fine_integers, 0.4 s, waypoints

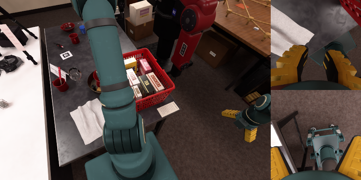R 528 48 1047, 0 0 -100, 0 -100 0, 87. L 82 452 981, -2 -16 -99, 68 -72 11, 29. Camera 41 65 1614, 24 51 -82, 91 -42 0
52819,4842,104686,-31409,1,0,8701,8161,45184,98113,27859,11002,-1114,2908

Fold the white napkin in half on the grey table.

52814,4835,104699,-31414,4,1,8699,5039,39094,83990,27015,14741,-487,2753
